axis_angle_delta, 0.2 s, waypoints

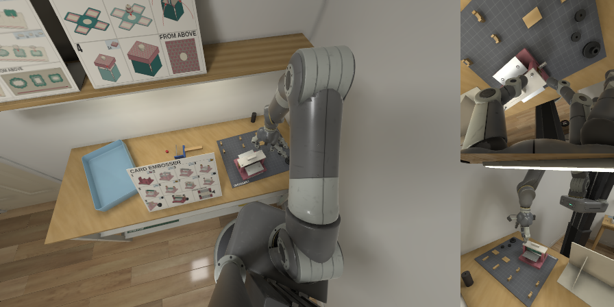R 535 168 166, 0 -2 -100, 6 -100 2, 37, tips 0 -31 176, 30 124 157, 0 29 178, -30 124 157. Base. Head 20 61. Camera 2 180 978, 46 17 -87, 35 -94 0

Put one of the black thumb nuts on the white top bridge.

position: 2.8 -2.2 -0.5; rotation: 0.00 0.00 1.00 22.5; gripper: 3.7; thumb: 0.0 0.0 0.0; index: 0.0 -0.1 0.1; middle: 0.0 0.1 0.0; ring: 0.0 0.0 0.0
base: 0.0 0.0 0.0
